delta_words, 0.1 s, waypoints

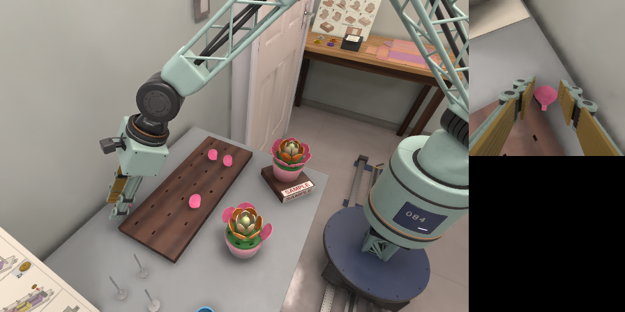R -297 568 412, -47 87 -16, -42 -6 91, 45. Camera 636, 2 68 73, 100 -3 0

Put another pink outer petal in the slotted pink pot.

R right 38 up 2 near 30 tipaway 2 ccw 19 tipright 5 close 1
